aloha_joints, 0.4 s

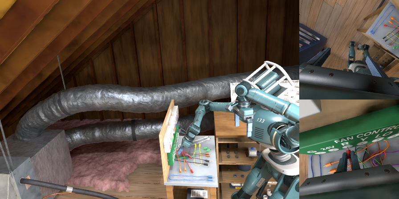R joints 88 44 -101 104 51 -75 89, 559 -225 89, 53 -19 -83, -35 -94 -1, 12. L joints 160 47 -118 98 -42 111 -132, 331 250 448, 0 0 -100, 0 -100 0, 110. Torso joints 376. Base. Camera 886 1316 1038, -10 -94 -32, -98 14 -11
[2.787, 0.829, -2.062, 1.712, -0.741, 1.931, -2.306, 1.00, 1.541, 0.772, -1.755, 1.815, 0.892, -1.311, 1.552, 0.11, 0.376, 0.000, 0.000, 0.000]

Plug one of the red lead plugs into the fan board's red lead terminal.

[2.785, 0.827, -2.062, 1.709, -0.742, 1.930, -2.308, 1.00, 1.538, 0.764, -1.749, 1.772, 0.894, -1.290, 1.523, 0.00, 0.376, 0.000, 0.000, 0.000]
